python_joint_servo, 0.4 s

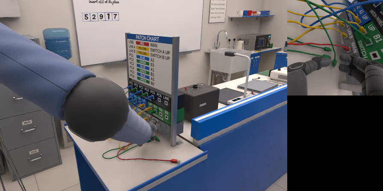R joints 52 59 -95 97 3 -1 101, 797 -242 877, 60 62 -51, 72 -14 68, 20, tips 0 -22 159, 15 20 160, -15 21 160. Torso joints 908. Base. Camera 182 -1051 1464, 55 76 -34, 80 -59 -2
arm.servo_j([0.904, 1.022, -1.655, 1.695, 0.057, -0.009, 1.760])
arm.gripper.move(0.020)
arm.move_thumb(0.000, -0.022, 0.159)
arm.move_index(0.015, 0.020, 0.160)
arm.move_middle(-0.015, 0.021, 0.160)
torso.move(0.908)
base.move(0.000, 0.000, 0.000)

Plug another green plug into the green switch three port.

arm.servo_j([0.903, 1.014, -1.653, 1.689, 0.055, -0.013, 1.759])
arm.gripper.move(0.021)
arm.move_thumb(0.000, -0.023, 0.159)
arm.move_middle(-0.015, 0.022, 0.160)
